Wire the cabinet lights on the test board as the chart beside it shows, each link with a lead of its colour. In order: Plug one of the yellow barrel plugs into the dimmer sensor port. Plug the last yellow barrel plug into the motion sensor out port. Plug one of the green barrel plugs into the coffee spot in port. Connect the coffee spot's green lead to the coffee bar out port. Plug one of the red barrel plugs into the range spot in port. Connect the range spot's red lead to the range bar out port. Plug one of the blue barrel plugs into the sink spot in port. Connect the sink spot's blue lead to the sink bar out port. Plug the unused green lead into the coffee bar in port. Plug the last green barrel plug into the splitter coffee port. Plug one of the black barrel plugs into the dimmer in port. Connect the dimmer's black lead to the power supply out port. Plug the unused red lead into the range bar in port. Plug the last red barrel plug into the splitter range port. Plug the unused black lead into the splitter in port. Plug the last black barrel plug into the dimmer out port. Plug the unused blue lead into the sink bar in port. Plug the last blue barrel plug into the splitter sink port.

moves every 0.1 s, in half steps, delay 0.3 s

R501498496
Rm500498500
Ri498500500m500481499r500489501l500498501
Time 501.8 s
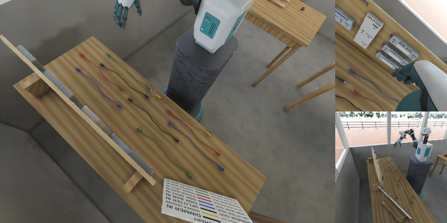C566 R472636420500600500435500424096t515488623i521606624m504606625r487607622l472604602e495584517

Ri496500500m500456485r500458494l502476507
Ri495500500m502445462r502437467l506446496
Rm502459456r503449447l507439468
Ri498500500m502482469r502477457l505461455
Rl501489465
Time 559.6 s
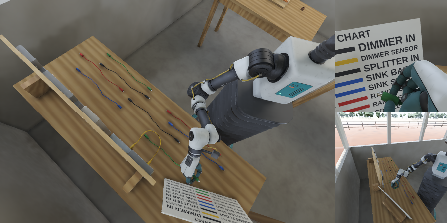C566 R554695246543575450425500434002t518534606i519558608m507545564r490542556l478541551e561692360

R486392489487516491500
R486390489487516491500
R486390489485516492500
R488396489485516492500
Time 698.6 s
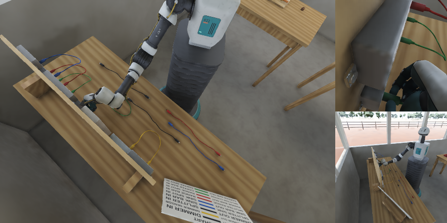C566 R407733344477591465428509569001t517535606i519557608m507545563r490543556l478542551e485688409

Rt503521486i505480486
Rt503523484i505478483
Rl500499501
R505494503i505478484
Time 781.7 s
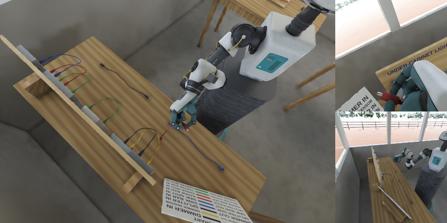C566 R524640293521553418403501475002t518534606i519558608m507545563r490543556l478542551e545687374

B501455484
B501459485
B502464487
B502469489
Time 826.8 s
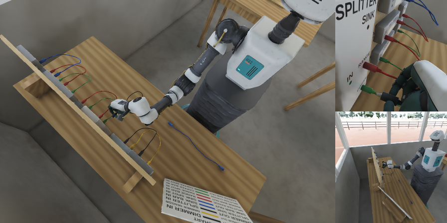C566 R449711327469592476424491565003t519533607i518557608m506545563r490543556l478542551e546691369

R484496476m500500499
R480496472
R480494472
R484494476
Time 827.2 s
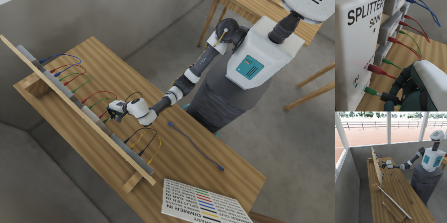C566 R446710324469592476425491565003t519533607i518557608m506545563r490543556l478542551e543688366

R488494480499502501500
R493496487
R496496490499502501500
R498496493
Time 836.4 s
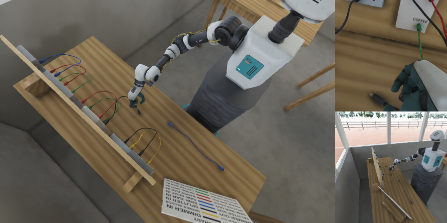C566 R479739355527590465421500439012t517528607i517566608m507543574r490540566l479539560e544690442

R504536476501518501500
R504534484501512501500
R503530491500506500500
R501524496500502500500
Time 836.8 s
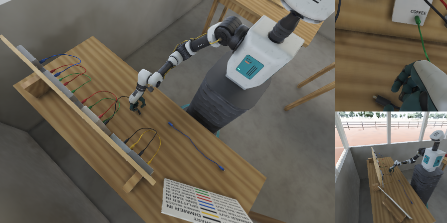C566 R480746351523590462413500450012t517528607i517566608m507543574r490540566l479539560e552699433

R501518499
R501512501
R501506499
hold
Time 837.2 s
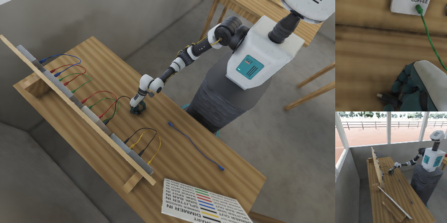C566 R480752349521590461411501454012t517528607i517566608m507543574r490540566l479539560e554701429

R503502500
Ri500501500
hold
hold
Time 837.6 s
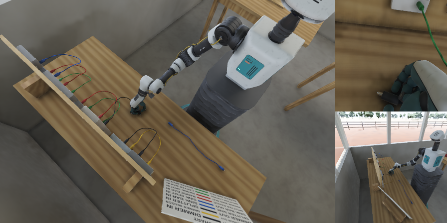C566 R479753349520590461411500454012t518528606i517566608m507543574r490540566l479539560e555701428

Rt500505500i501496500
hold
Ri500495500
Ri500496500
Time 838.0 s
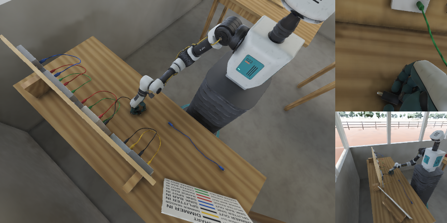C566 R480754349521590461411500454012t518528606i518566607m507543574r490540566l479539560e555701428

Ri500496500
Rt499502500i500496500
Rt499503500i500496500
Rt500501499i501498499r500500499
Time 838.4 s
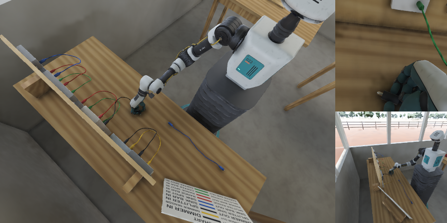C566 R479754349520590461411500454004t518533606i518561607m507543574r490540566l479539560e555701428

Rt500506497i501494497m500500497r500500497l501501498
Rt501509495i502491495l501500497
Rm500500497r500500497l501500497
Rm500500497r500500497l501500497
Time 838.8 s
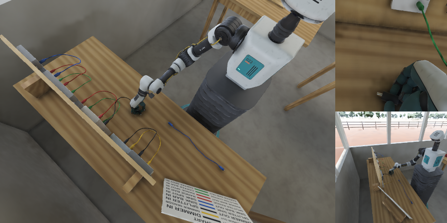C566 R479754349520590461411500454003t518533606i519559607m507543574r490540566l479539560e555701428

Rt500508497m500500497r500500497
Rm500500497r500500497l500500498
Rm500500497r500500497l500500498
hold
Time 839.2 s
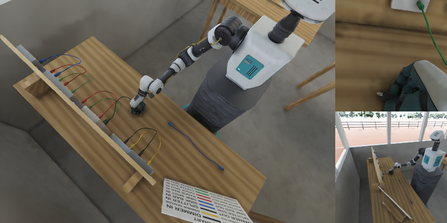C566 R479754349521590461411500454001t518535605i519558607m507543570r490540562l479539556e555701428

R501496499i501491496m500500497r500501497l500501498
R501486499500502500500
R501468499499504499500i501492497m500501497l500501498
R503446500499506499500t500505498i501495498r500501499
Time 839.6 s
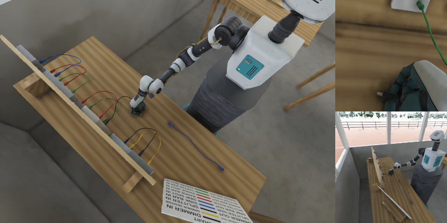C566 R480754349521590461411501454001t518535605i519558607m507543566r490540558l479540553e555701428

R501432496497508497500t500504499m500501499r500502499l500501499
R501428490498514496500i501495498
R500434480500520494500
R499450469504526493500
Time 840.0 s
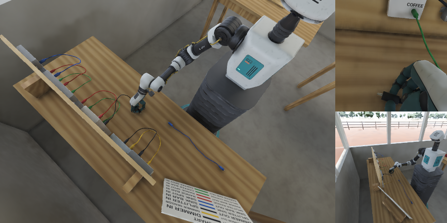C566 R480744349520589459409501458002t517534606i518558608m507544563r490541557l478541551e553699432

R498462459505530489500
R496468455507534487500
R495472453507534487500
R495476453505534486500
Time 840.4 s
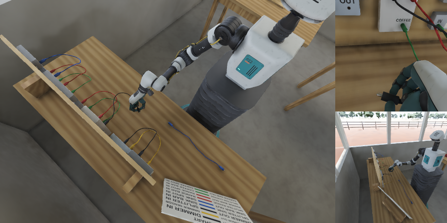C566 R479733343517589457403507476002t517534606i519558608m507545563r490542556l478541551e553702424

R496474452505534486500
R497474453505534486500
R497474453502534486500
R496474455502534486500
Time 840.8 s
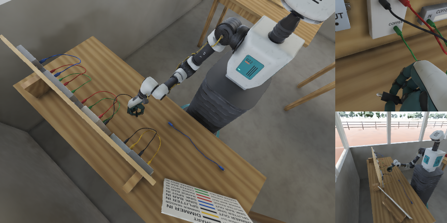C566 R477728333516589456402518502002t517534606i519558608m507545563r490542556l478541551e555705403

R496474455501534487500
R496474455498534487500
R492478456498536487500
R486484459500536492500
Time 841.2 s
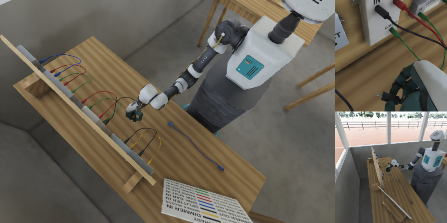C566 R476723323514588454408528527002t517534606i519558608m507545563r490542556l478541551e554702384

R481490462500536497500
R481494468500532500500
R484494474500526500500
R488496483500518500500
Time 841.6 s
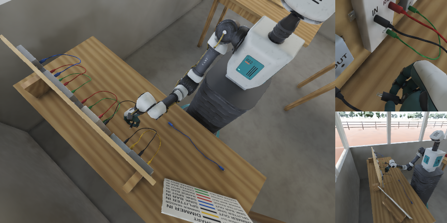C566 R472720314506586450421535550002t517534606i519558608m507545563r490542556l478541551e552696371

R496496490500510500500
hold
hold
hold
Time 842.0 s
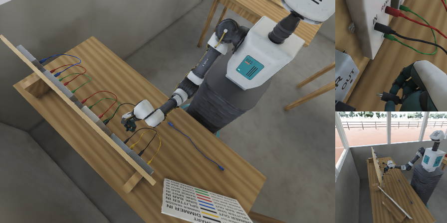C566 R469720310499587450429535561002t517534606i519558608m507545563r490542556l478541551e550692365

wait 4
R500496497
R496496493500502500500
R488496483500506500500
R484496476500506500500
